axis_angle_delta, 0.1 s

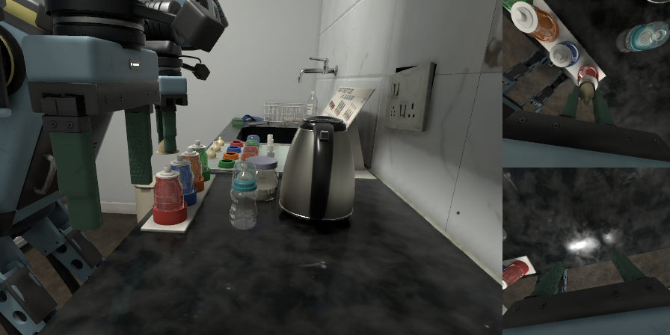R 402 -431 179, 0 1 -100, -1 -100 -1, 89. L 344 -126 158, 1 -1 -100, 58 -81 1, 25. Base. Camera 534 -680 276, -5 96 -27, 100 6 3

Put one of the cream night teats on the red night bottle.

right position: 0.0 0.0 0.0
left position: 0.1 -0.6 0.0; rotation: -0.67 -0.72 -0.18 0.3; gripper: 2.1
base: 0.0 0.0 0.0
